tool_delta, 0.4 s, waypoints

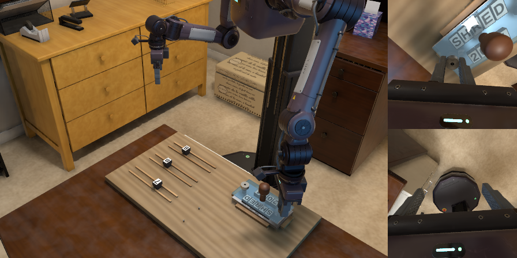R -140 764 1404, 0 100 0, -1 0 100, 110. L 258 824 732, 0 100 0, -5 0 100, 23. Base. Camera 1656, 0 60 80, 100 -1 0

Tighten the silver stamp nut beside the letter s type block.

R500500500500500500500 L499500500500500501514 B500500500
